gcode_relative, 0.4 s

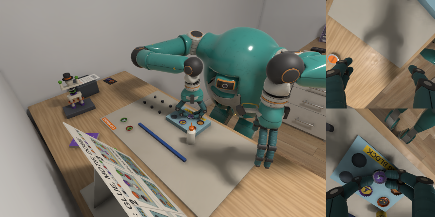R 379 14 31, -1 0 -100, -69 72 1, 22, tips 0 -23 129, 12 17 131, -12 16 131. L 427 318 131, 0 0 -100, -82 -57 0, 126, tips 0 73 146, 12 -71 147, -12 -71 147. Base. Camera 880 442 557, -51 -63 -59, -75 66 -5

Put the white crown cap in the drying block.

T1 G91 G1 X-0.8 Y0.3 Z-3.6 A0.1 B0.0 C-0.5 S7.3
